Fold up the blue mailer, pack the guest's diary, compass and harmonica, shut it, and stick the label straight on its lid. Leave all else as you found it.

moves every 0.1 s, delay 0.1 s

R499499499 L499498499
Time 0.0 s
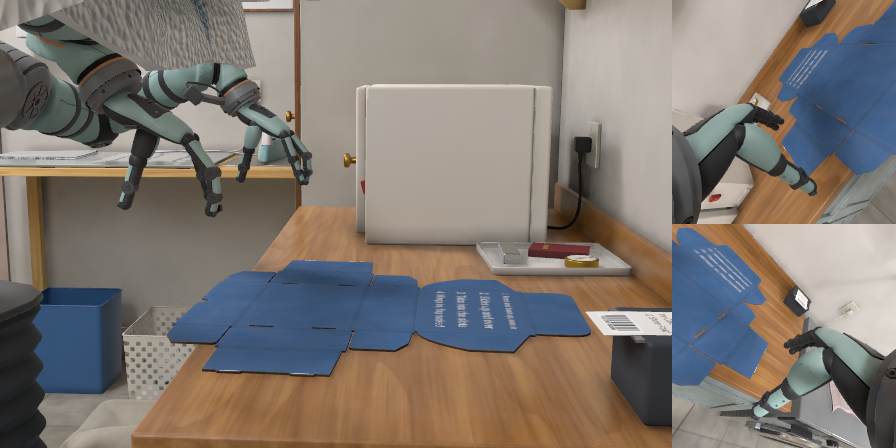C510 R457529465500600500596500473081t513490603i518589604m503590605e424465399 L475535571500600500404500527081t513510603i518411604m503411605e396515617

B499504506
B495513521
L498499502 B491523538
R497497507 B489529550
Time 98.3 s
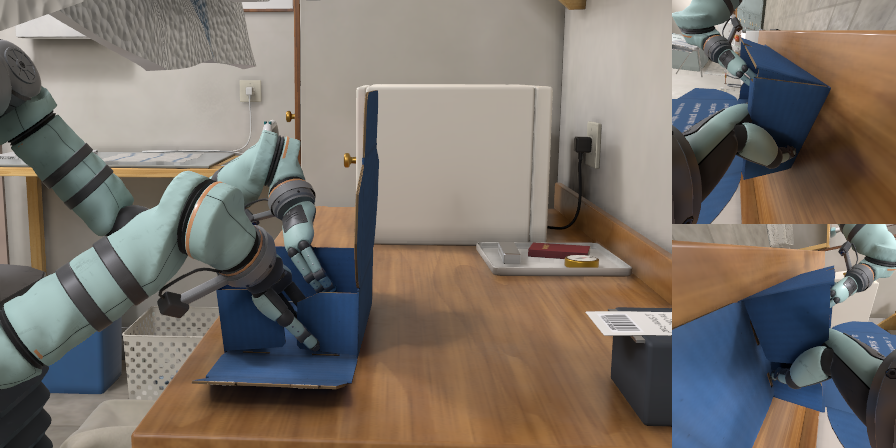C510 R493567470559580495509500600000t512534604i518544605m504542605e406562430 L496566523552585497507500600008t511467603i516447603m504446603e421558579

Lm500499500
Lt501498499i500501500m500501500
Li500502500m500503500
Lt501497499i500503500m500504500
Li500504500
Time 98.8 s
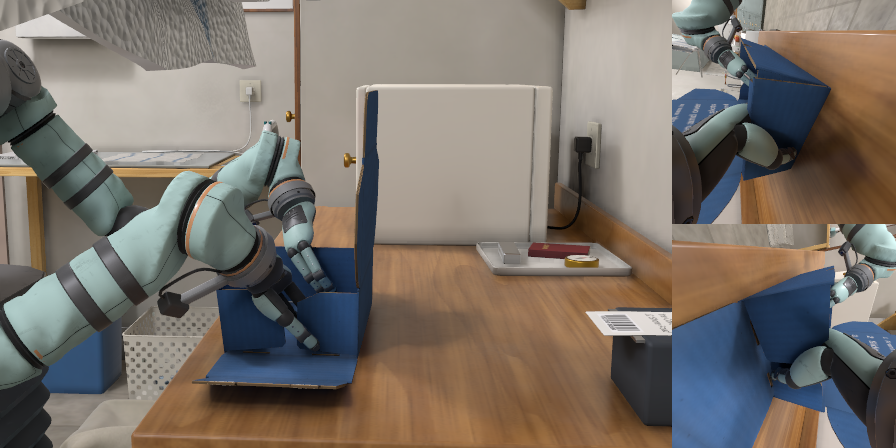C510 R493567470559580495509500600000t512534604i518544605m504542605e406562430 L496566523552585496507500600010t511468603i515447603m504446603e421558579

Lt501497499
L501511503t501496498i501504499
hold
Lt502496498
Lt502495498
Li500504499m500501499
hold
L501512503t502494498
hold
L501513503t502493498
L501514503i500505499
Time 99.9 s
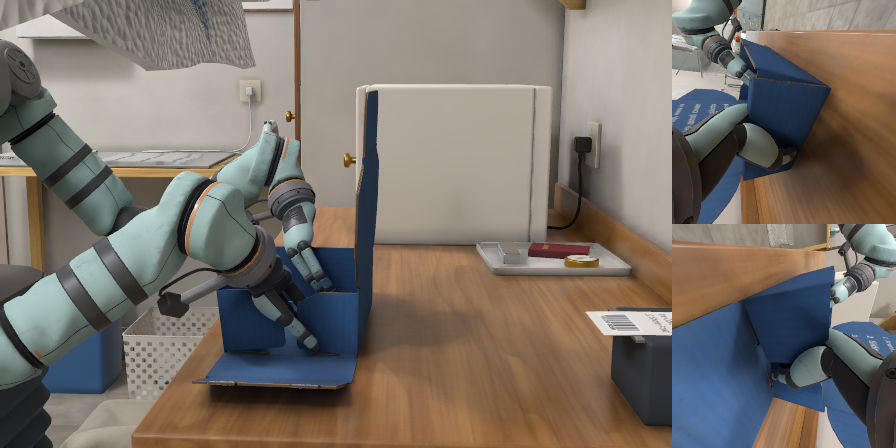C510 R493567470559580495509500600000t512534604i518544605m504542605e406562430 L496566523552585496507500600007t511468602i516450603m504448603e421558579

Lt502492498
L501515503t502492497i500505498
Lt503491497
Lt503490496
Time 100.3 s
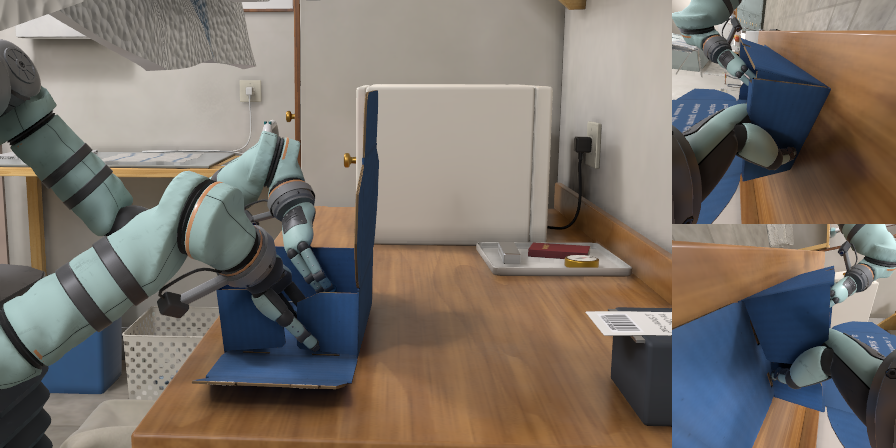C510 R493567470559580495509500600000t512534604i518544605m504542605e406562430 L496566523552585497507500600006t511468602i515450604m504448603e421558579

Lm500501500
Lt503489496
Lt504489496
Li501505498
Lt504488495
Lt504493497i501500499m501496501
Lt504501499i501496500m500493502
Lt505505500i501494501m500492502
Lt504507501i502493501m499495501
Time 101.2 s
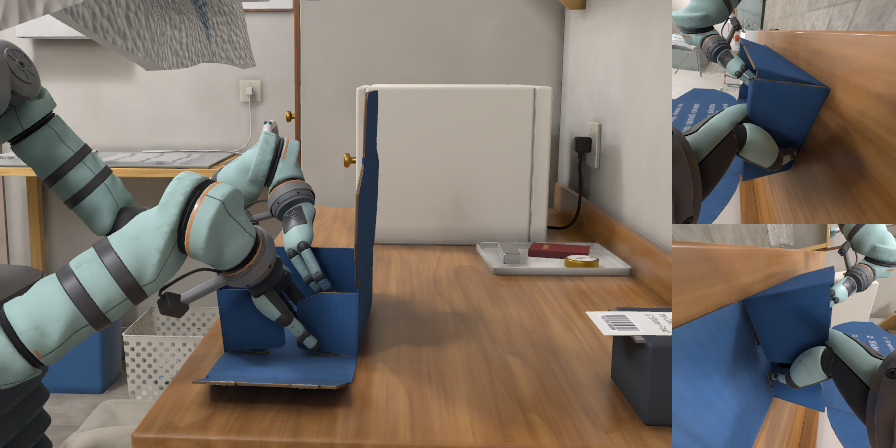C510 R493567470559580495509500600000t512534604i518544605m504542605e406562430 L496566523552585497507500600011t513469602i516448603m504444604e421558579

Rm501489493 Lt503508502i501494502
L502514504t499508502
Lt497507501i500498501
Rm502487492
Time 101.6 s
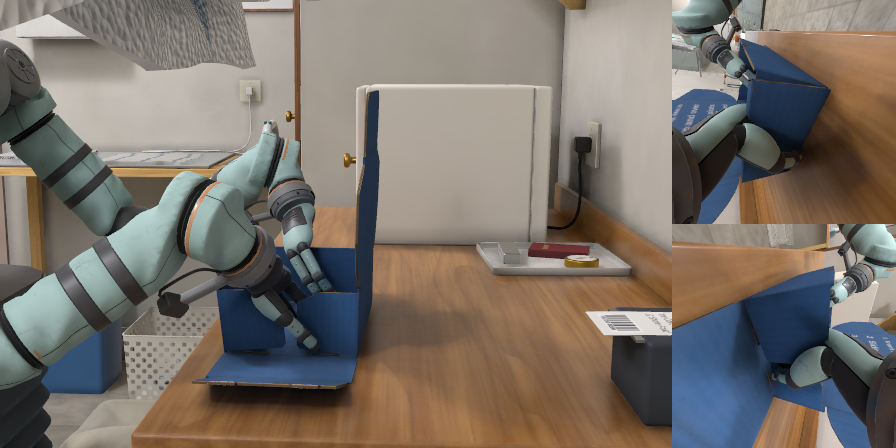C510 R493567470559580495509500600000t512534604i518544605m502542605e406562430 L496566523552585497507500600025t515478604i518441605m504440605e421558579

hold
hold
Rm501489493
hold
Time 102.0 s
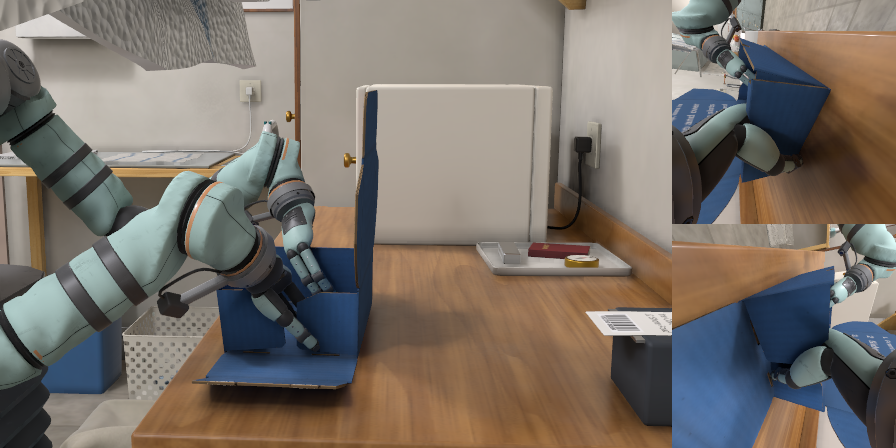C510 R493567470559580495509500600000t512534604i518544605m504542605e406562430 L496566523552585497507500600028t513481604i518440605m504440605e421558579

hold
Rm502488492 L501511504
L501508503
L501506502
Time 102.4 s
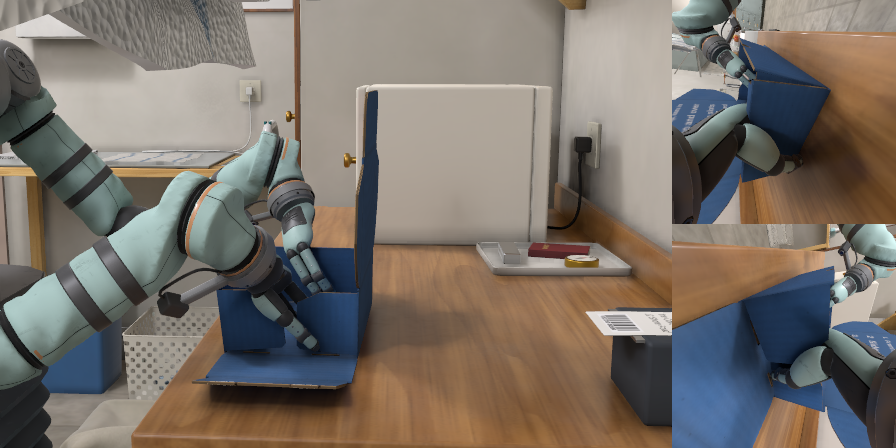C510 R493567470559581495509499600000t512534604i518544605m502542605e406562430 L496566523552585497507499600028t513481604i518440605m504440605e421558579

L500503502e492507497
Rm501489493 L499500501
L499499501
L499499501
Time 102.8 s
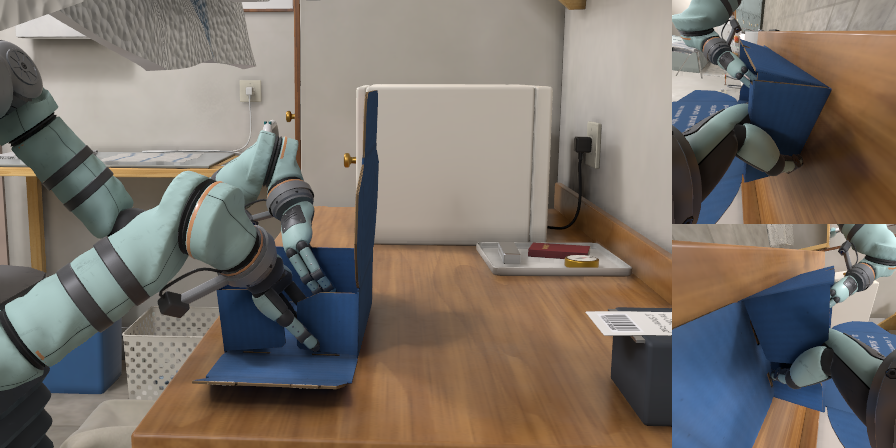C510 R493567470559581495509500600000t512533604i518543604m503542605e406562430 L496565523553584497507500600028t513481604i518440605m504440605e420559578

hold
hold
hold
Rt500516493i499489495m501494497 L500502500499500499500t500496500i500505500m500504500
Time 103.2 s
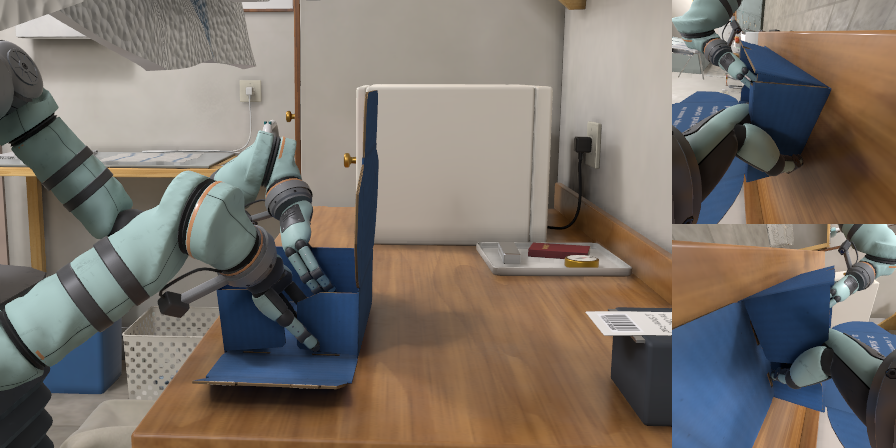C510 R493567470559581495509500600000t512533604i518543604m503542605e406562429 L496565523555584496508500600028t513481604i518440605m504440605e420559578

Rt500499500i500499500m500499500 L500504499498500499500
Ri500501500m500501500 L500506499497500499500i500505500m500504500
Rt500499500i500502500m500502500 L500507499497500500500t500497500i500505500m500505500
Rt500500499i500504500m500503499 L500509499498500500500t499497500i500505500
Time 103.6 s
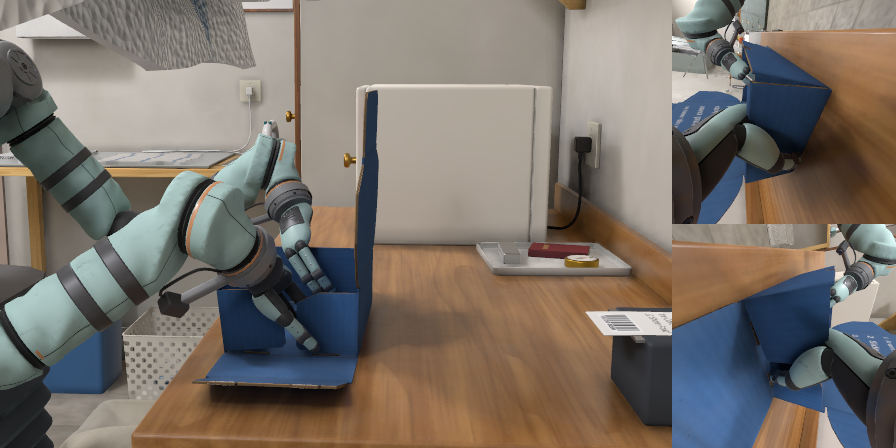C510 R493567470559581495509500600000t513530605i518543604m503542605e406562430 L496566522554584494507503600020t513477604i518446605m504444605e419560578

Rt500499500i500504501m500503500 L501510498498500499500i500505500m500505500
R500502498500500501500t500493499i500512501m500511500 Lt500497500i500505500m500505500
R500500497500501503500t500486499i500521501m500514500 Lt500501500i500505500m500505500
R500498497500501504500t500479499i500528500m500515500 Li500506500m500505500
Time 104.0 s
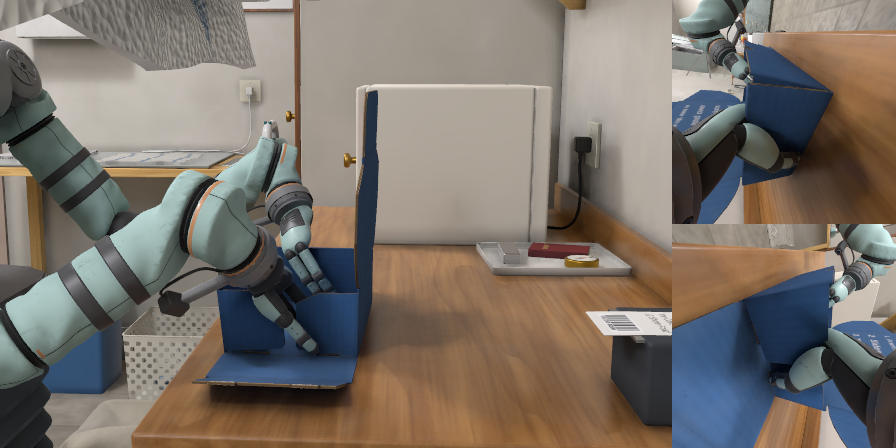C510 R493567470557582495509500600010t512526604i517548604m503550605e406561429 L496566521553584492507505600013t512476604i518452606m504451605e419560577

R500496498500501505500t500482500i500532498m500517501 Li500506500m500505500
R500495498501501505500t500490501i500523498m500514501 Lm500505500
R500493497501501505500t500497500i500502500 Lt501495499i500503498m500501499
R499485499501500509500i500492502 Lt502483495i499510495m500503497
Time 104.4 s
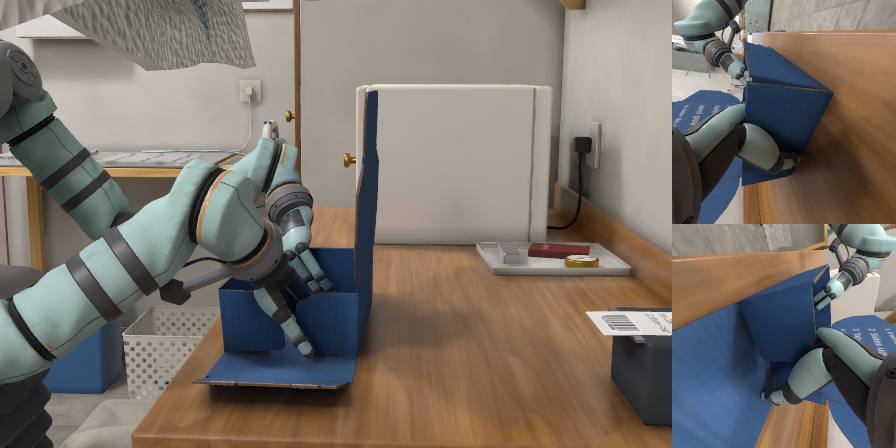C510 R492566468551586495510500599055t512507604i517582603m503569606e409559428 L496566521553584492507505600008t512477604i518457606m504456605e419560577

R499477501501500513500t500501500i500490502 Lt504470488i498518490m500507495
R498471500501500515500e526475493 Lt505464482i498522486m501510494
R496468500502500517500e526471492
R493469500502502517500e523470489 Lt505465482i497523487m500510495
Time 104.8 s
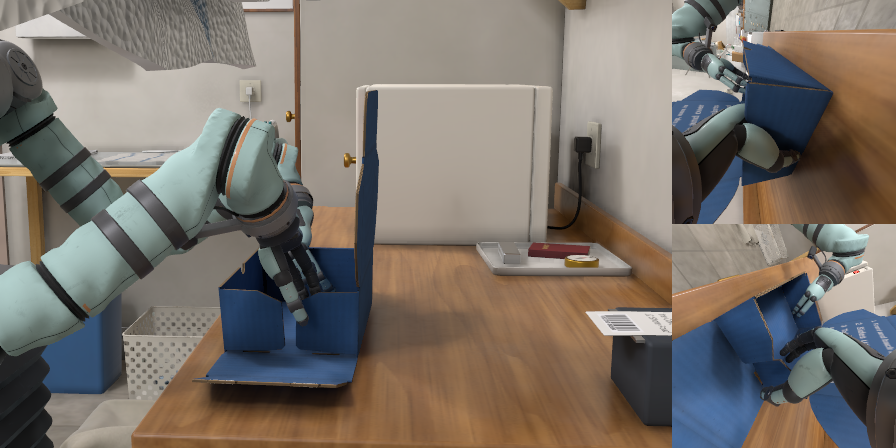C510 R491556468533594497510500599051t512508604i517571605m503571606e417551425 L496566521553584493506505600004t513474604i517459604m506457604e419560577

R491473497502504516500e516474486 Lt505465481
R490481492503509513500e505485485
R489490487504514510500 Li497523486
R490495484504515508500
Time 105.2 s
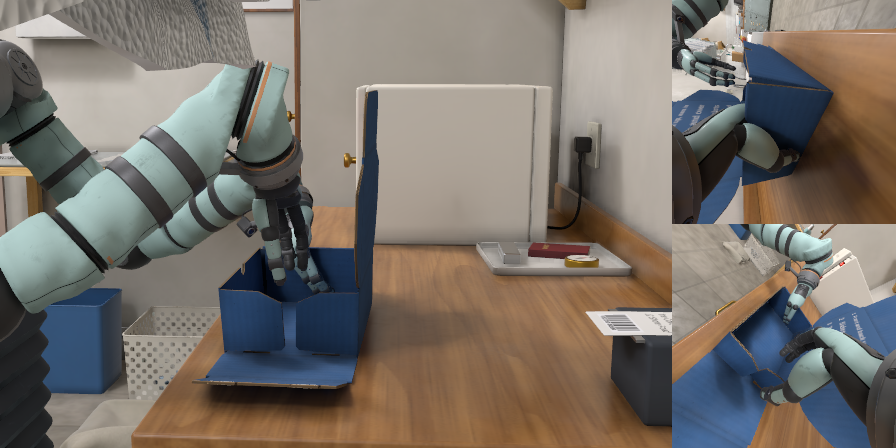C510 R487546466513599498518499598050t512508604i517571605m503571606e424541418 L496566521553584493506505600003t513474604i518459605m506458604e419560577

R491496484503516507500
R491497484503516506500
R491497484503516506500
R490498484503517506500
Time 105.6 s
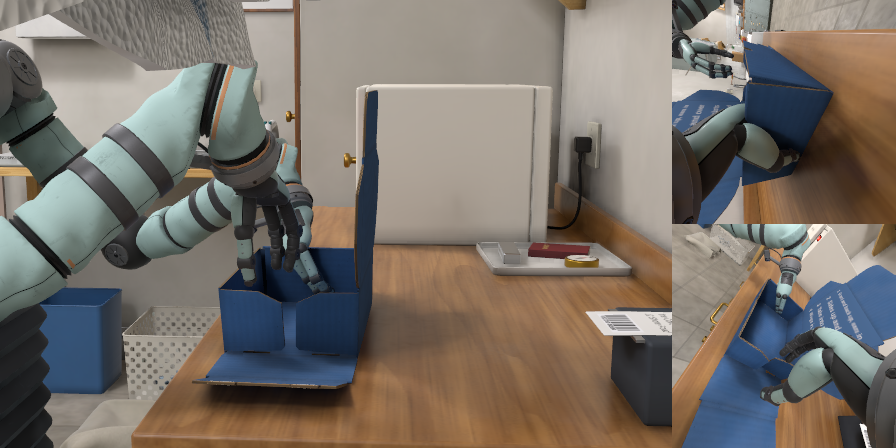C510 R481544458501600502545497589050t512508604i517571605m503571606e419541410 L496566521553584493506505600003t513474604i518459605m506458604e419560577

R490498484503516506500e487503487
R491498483504516506500
R493500481504516506500
R493503479504516506500
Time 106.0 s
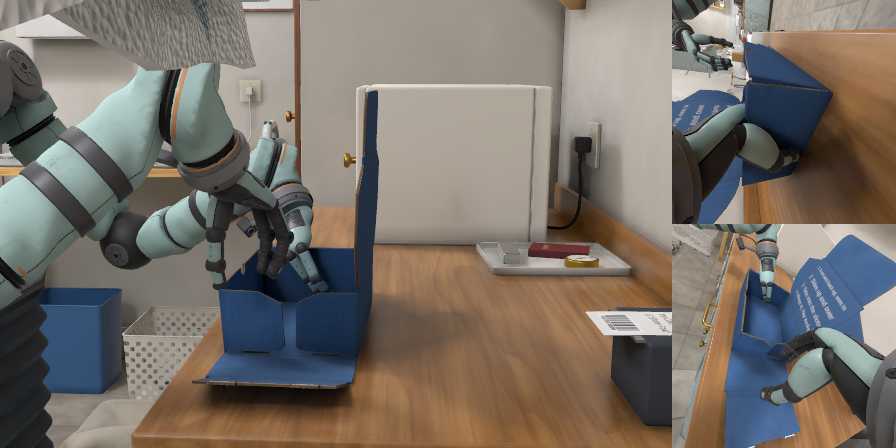C510 R476544450493599509566498575050t512508604i517571605m503571606e413542403 L496566521553584493506505600003t513474604i518459605m506458604e419560577

R494505477505516506500
R495507475506515506500e480507491
R496510473507515505500
R497512472507515505500
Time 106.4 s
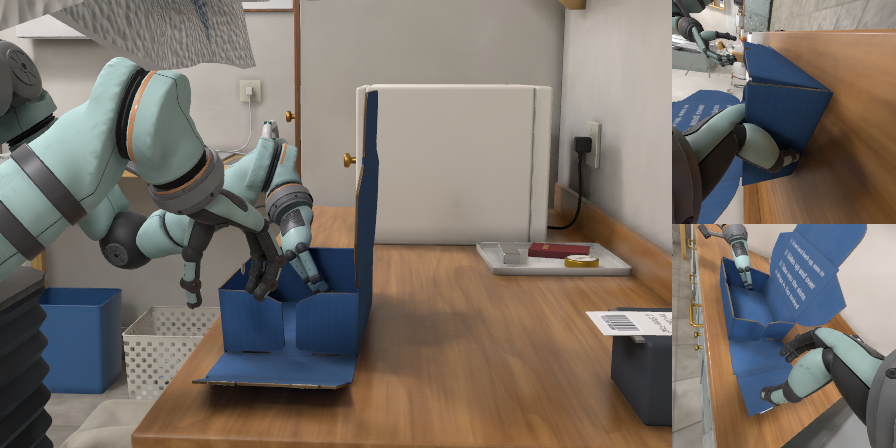C510 R474547439488597520582499557050t512508604i517571605m503571606e404543398 L496566521553584493506505600003t513474604i518459605m506458604e419560577

R497512471507515505500
R497511473506514504500
R497510478505512503500e485508499
R498505488503507502500
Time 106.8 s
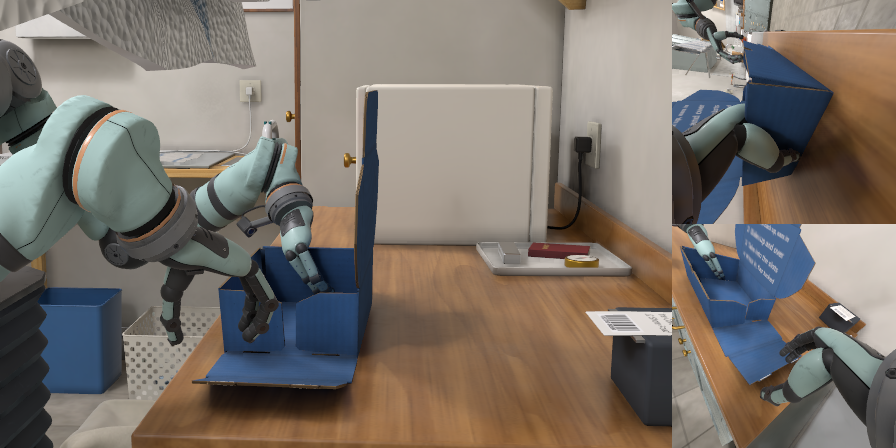C510 R472551428488594532592499539050t512508604i517571605m503571606e394546394 L496566521553584493506505600003t513474604i518459605m506458604e419560577

R500501497
hold
hold
hold
hold
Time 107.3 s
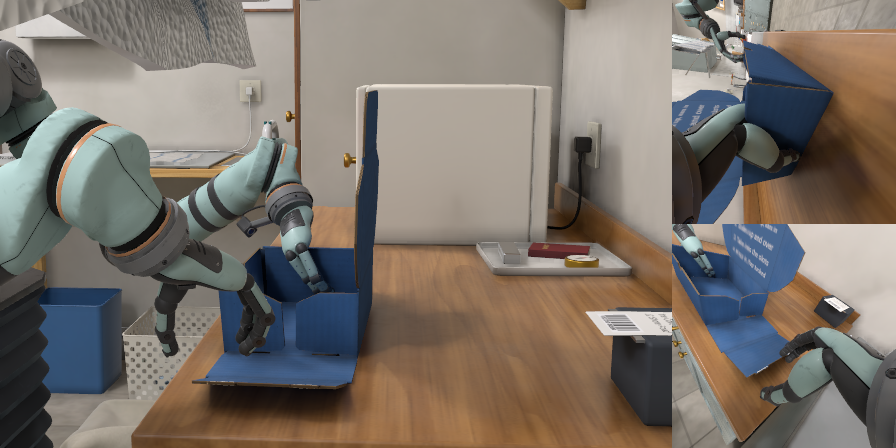C510 R472553425488593535594500533050t512508604i517571605m503571606e392548394 L496566521553584493506505600003t513474604i518459605m506458604e419560577

R501499502
R502499503
hold
hold
R500509495506502502500
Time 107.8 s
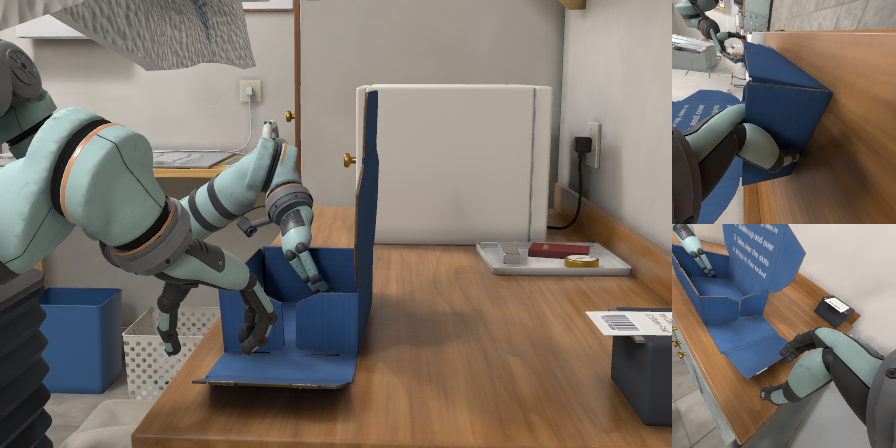C510 R472553425488593535594500533050t512508604i517571605m503571606e393548395 L496566521553584493506505600003t513474604i518459605m506458604e419560577

R500519489512504504500
R500525491514505504500
R500527497514505504500
R501523507511504504500e496515515
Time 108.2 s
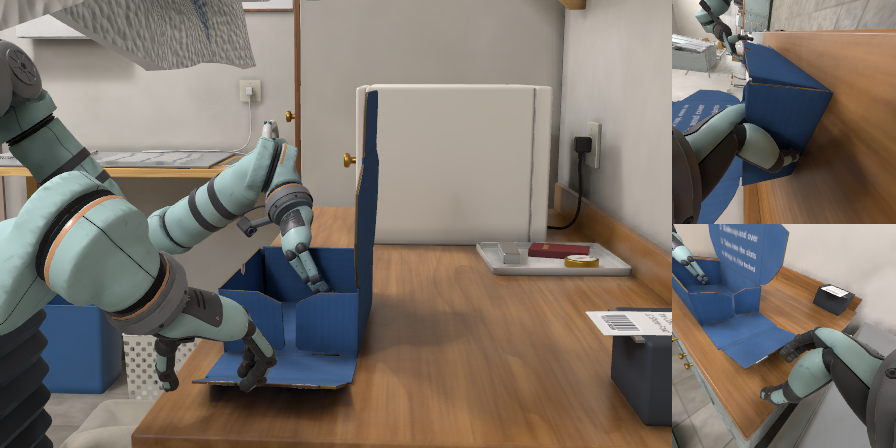C510 R472562422486584552596499527050t512508604i517571605m503571606e390551397 L496566521553584493506505600003t513474604i518459605m506458604e419560577

R502514514506502502500e500513515
R502503518501498499500
R502496520498495496500
R503492518496491492500
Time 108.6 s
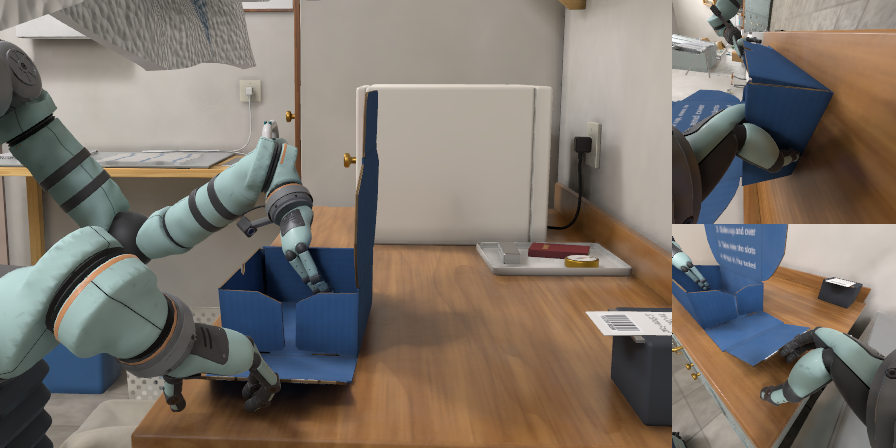C510 R473566428485580558596498527050t512508604i516570605m503571606e389557402 L496566521553584493506505600003t513474604i518459605m506458604e419560577

R503491519494487490500
R503491517493487489500i502501500 L500507500499501498500
R503491514494487488500i502501500
R503490513494487487500
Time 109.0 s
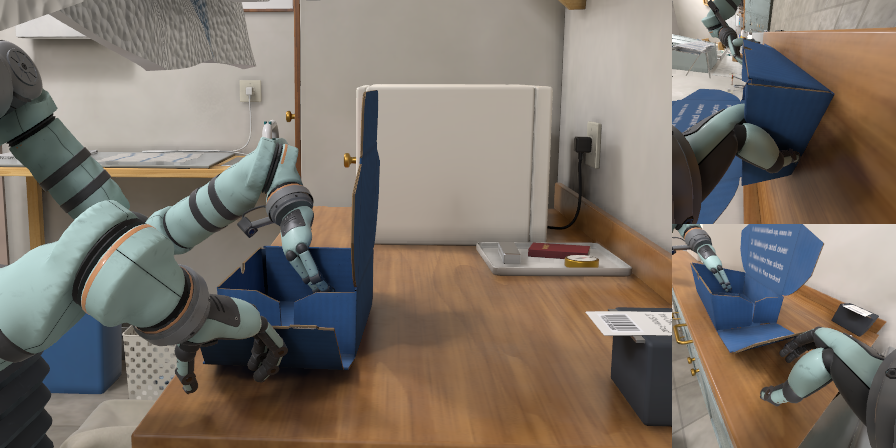C510 R474563435489587549589486544050t512508604i518571605m503571606e392557404 L496566521553584492507505600003t512475604i518460605m506458604e419560577

R502490513495487487500
R502490514496488487500e508503510
R503489515497488487500e509504512
R504489515498488486500
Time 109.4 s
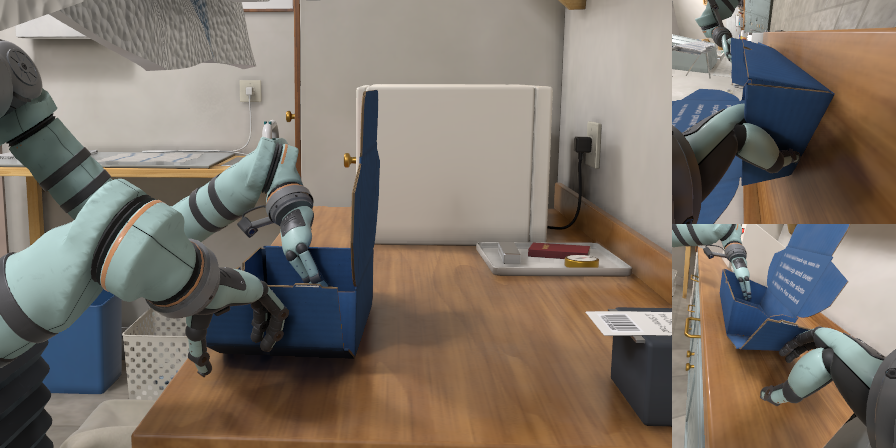C510 R476559440499591541574473561050t512508604i518571605m503571606e395558408 L496566521553584492507505600003t512475604i518460605m506458604e419560577

R504489515499488486500
R504490515500487487500i500501501
R504491516502487487500
R505492517503488487500
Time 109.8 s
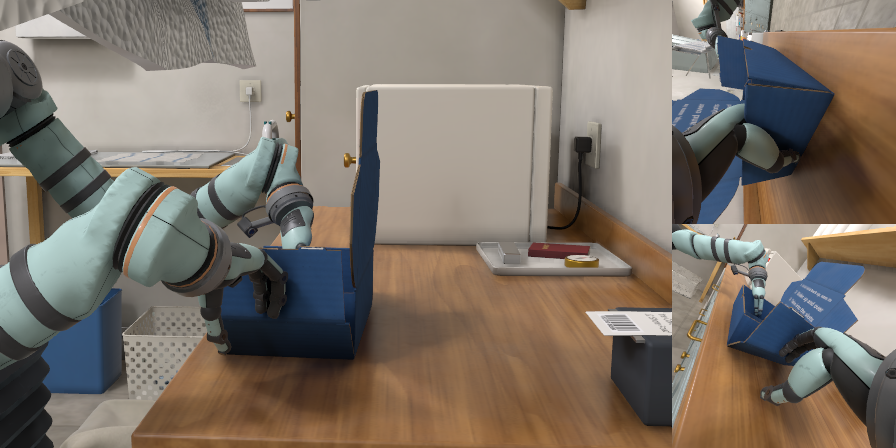C510 R478555447510590542554460574050t512508604i518570606m503571606e399558412 L496566521553584492507505600003t512475604i518460605m506458604e419560577

R506492518504488487500i500501500
R507491518506487489500
R507489519507487491500
R509487519508488494500i500502499
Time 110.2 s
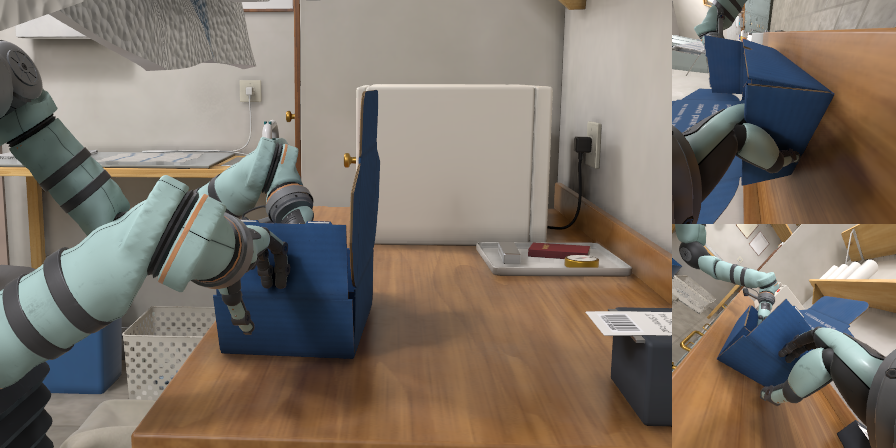C510 R481551455517584551530446578049t512508604i518569606m503571606e403559417 L496566521553584492507505600003t512475604i518460605m506458604e419560577

R510487520510489497500e520492515
R511495521510489498500i500503499
R511503522509490498500
R509509521507494498500
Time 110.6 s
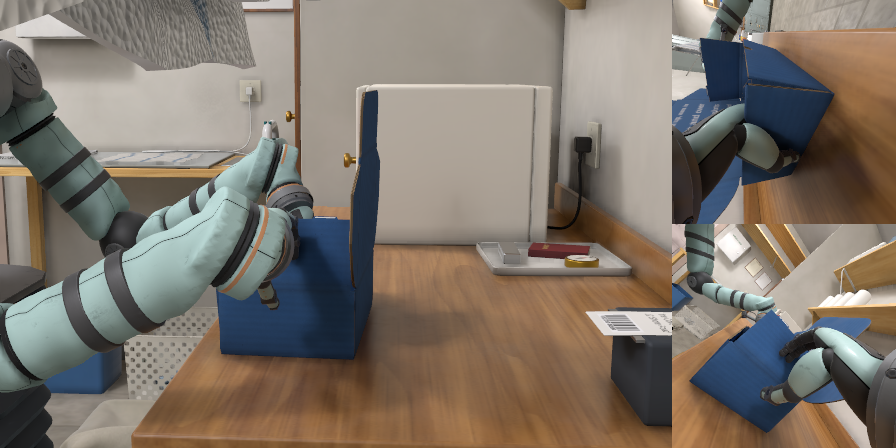C510 R485548464511574566513433573050t512508604i518570605m503571606e412555423 L496566521553584492507505600003t512475604i518460605m506458604e419560577

R506512518504498499500
R503508511i500499500
R501503504
Ri500499501m500501500
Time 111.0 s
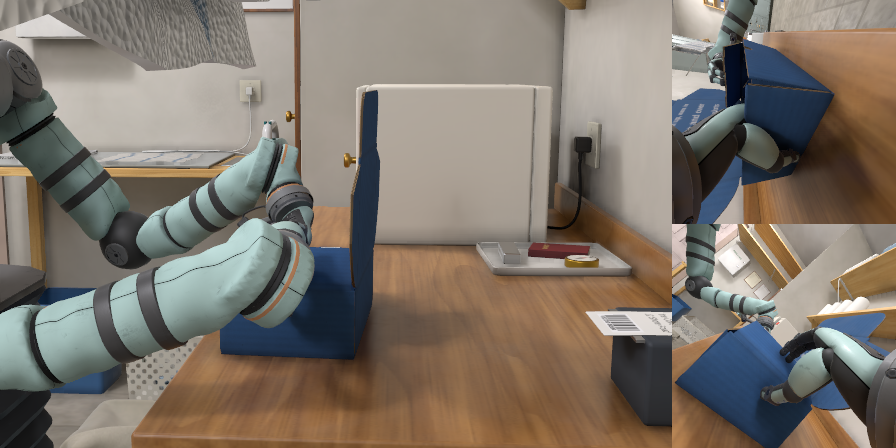C510 R487551470510570570509429570050t512508604i518571605m503570605e414555429 L496566521553584492507505600003t512475604i518460605m506458604e419560577

hold
R501501501t500503500i500496500m500498500
R502504502495500501500t500505500i500493500m500495500
R502508503489500502500i500495500m500491500
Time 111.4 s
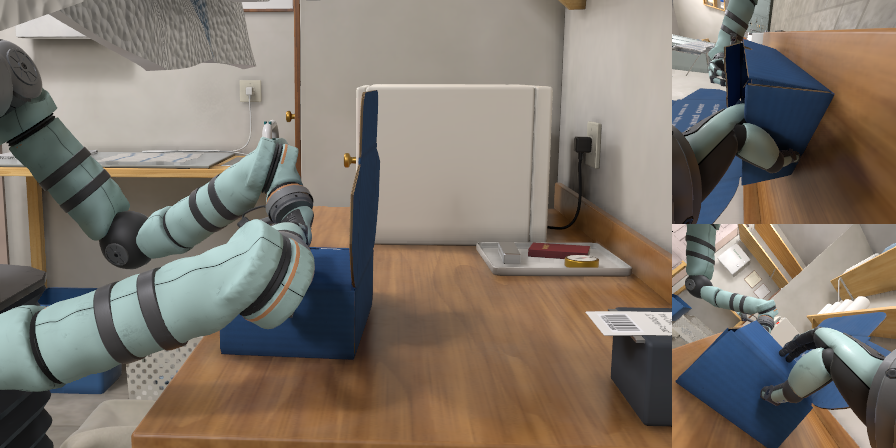C510 R487552470510571570510430570048t512509605i518569605m503571605e414555429 L496566521553584492507505600003t512475604i518460605m506458604e419560577

R502511503487500502500t500504500i500498500m500498500
R503511503487501502500t500501500
R503510502486501502500t501506499i500495499m500499499
R501509502485500502500m500498500
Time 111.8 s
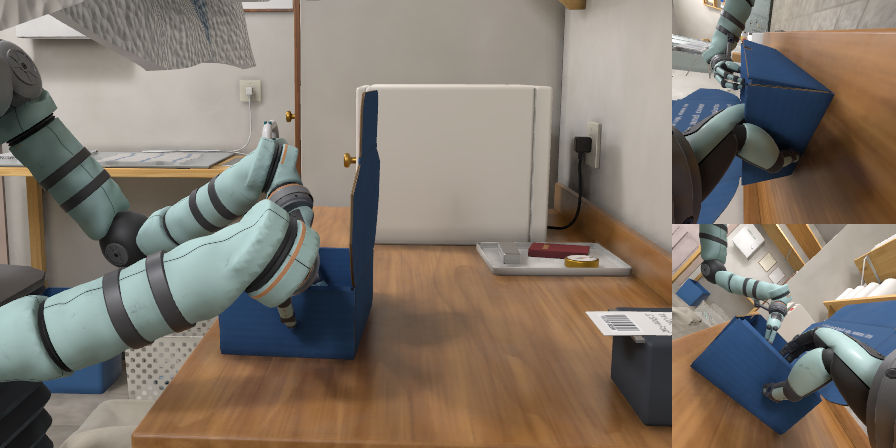C510 R488557471508583555512445582043t513513604i518568605m504569605e416554428 L496566521553584492507505600003t512475604i518460605m506458604e419560577

R500508502486500502500t500506500i499494500m500497500
R501507502486500502500m500497500e505496501
R501507502486500502500t500504500i500495500
R500507503486500502500t500505499i500494499m500497500
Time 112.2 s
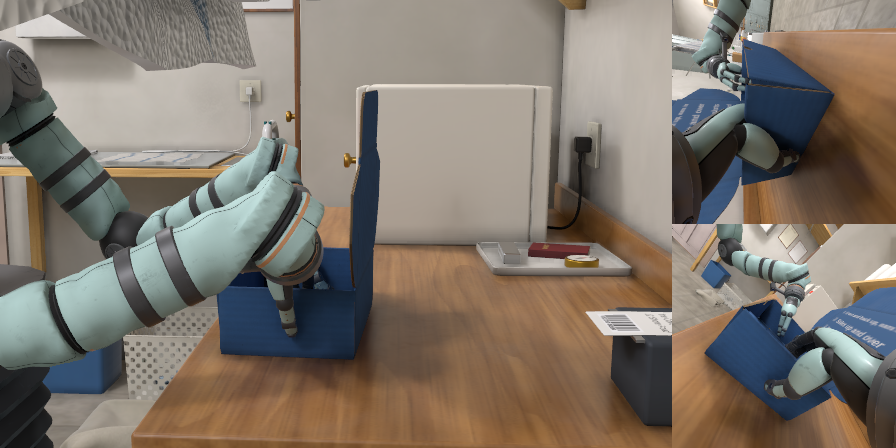C510 R488560471505593535513464592035t513518604i517564605m504566605e418552427 L496567521553584492507505600003t512475604i518460605m506458604e419560577

R500507502487500502500t500506499i500493499m500497500
R501506502489500500500t500507499i500493499m500496500
R501505501492501494500t500508499
R502504500494502487500t500509498i500494499m500497499
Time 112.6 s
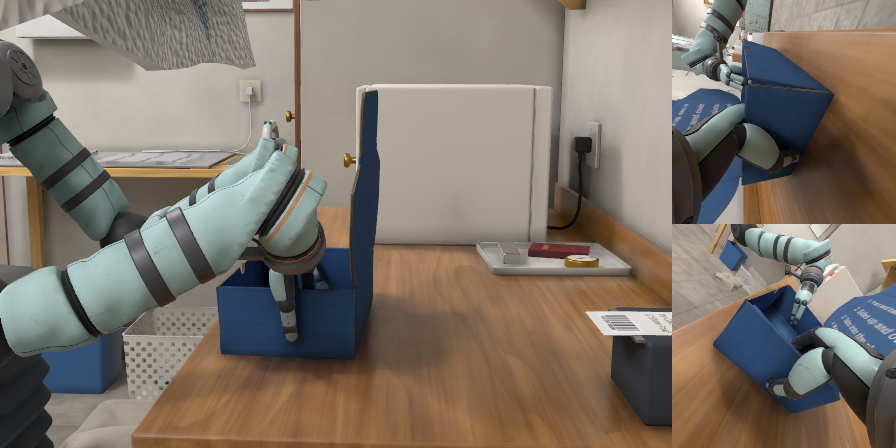C510 R489563471505598518514482597028t513520604i518559605m504562605e420549426 L496566521553584492507505600003t512475604i518460605m506458604e419560577

R503503499496503483500t500510498i500494499m500497499
R503502499496503481500t500511498i500493499m500497500
R503504500496503481500t499509498e480519511
R503507500497503481500t498505499i499495499m500499500e479520514
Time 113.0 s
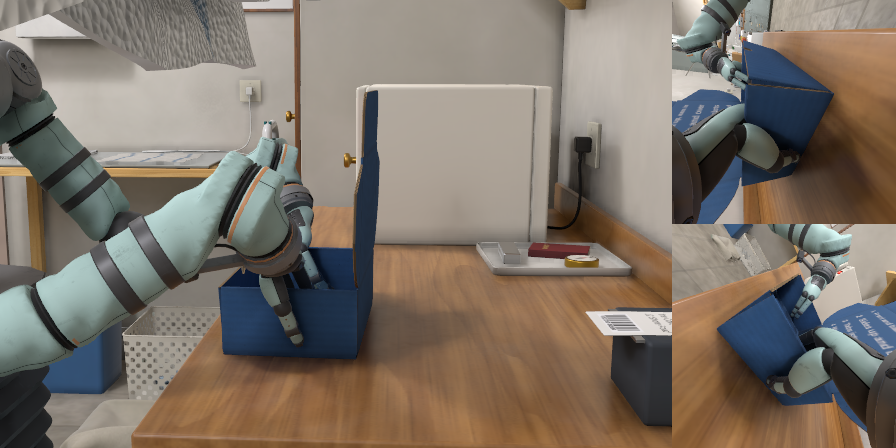C510 R490564470531595510514486598023t514524604i518559605m504559605e414555427 L496567522553584492507505600003t512475604i518460605m506458604e419560577

R502511501497503482500t498502500i499496500e476520512
R501513502496502484500t498500500i499497500m500501500e477516505
R500511502493501489500i500497500e486507496
R500511502491501495500t501501500i500498500e495502496
